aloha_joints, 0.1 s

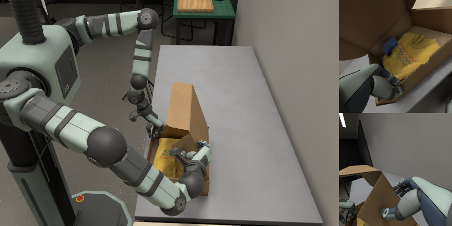R joints 93 29 16 60 -67 -31 2, 542 -122 1017, -40 79 -46, 85 51 12, 50, tips 13 8 104, 18 71 105, 3 70 105, -10 71 103. L joints 103 11 30 121 30 40 8, 386 107 851, -18 -11 -98, -98 -3 19, 2, tips 12 -28 105, 17 -41 105, 4 -45 105, -11 -45 102. Torso joints 827. Base. Camera 505 -791 1702, -4 78 -63, 100 5 0
[1.797, 0.187, 0.518, 2.106, 0.526, 0.705, 0.142, 0.02, 0.012, -0.028, 0.105, 0.017, -0.041, 0.105, 0.004, -0.045, 0.105, -0.011, -0.045, 0.102, 1.624, 0.498, 0.273, 1.055, -1.177, -0.546, 0.043, 0.62, 0.013, 0.008, 0.104, 0.018, 0.071, 0.105, 0.003, 0.070, 0.105, -0.010, 0.071, 0.103, 0.827, 0.000, 0.000, 0.000]

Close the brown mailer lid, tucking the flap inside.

[1.843, 0.219, 0.543, 2.150, 0.554, 0.688, 0.148, 0.01, 0.013, -0.029, 0.104, 0.017, -0.045, 0.106, 0.004, -0.047, 0.105, -0.011, -0.047, 0.102, 1.629, 0.504, 0.287, 1.053, -1.163, -0.559, 0.094, 0.62, 0.013, 0.008, 0.105, 0.018, 0.070, 0.105, 0.003, 0.070, 0.105, -0.010, 0.072, 0.103, 0.825, 0.000, 0.000, 0.000]
